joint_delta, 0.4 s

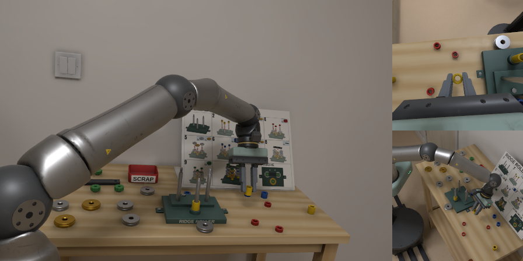R joints 4 61 1 48 -20 89 -46, 675 -122 917, -30 -32 -90, -72 69 -1, 21. Torso joints 493. Base. Camera -213 -494 1319, 81 53 -25, 57 -81 12

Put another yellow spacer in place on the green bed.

R459369507657511493552489
